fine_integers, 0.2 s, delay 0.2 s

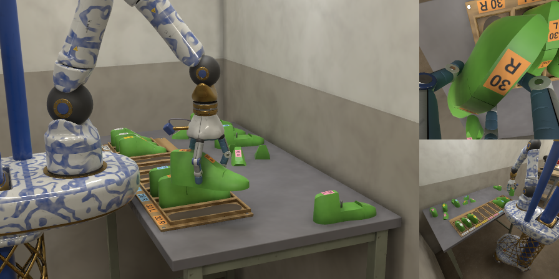R 358 -156 981, -1 2 -100, 64 77 1, 55, tips 0 -50 148, 23 17 147, -21 19 146. Base. Camera -112 -1463 1456, 33 90 -27, 94 -35 -2
35776,-15576,98073,-10679,-29421,-209,5502,0,-4970,14834,2340,1659,14690,-2119,1851,14628,0,0,0

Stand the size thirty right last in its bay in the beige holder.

35264,-12047,98262,-1275,-31269,-250,4006,0,-2767,14426,1988,349,14383,-1568,257,14166,-1,16,1
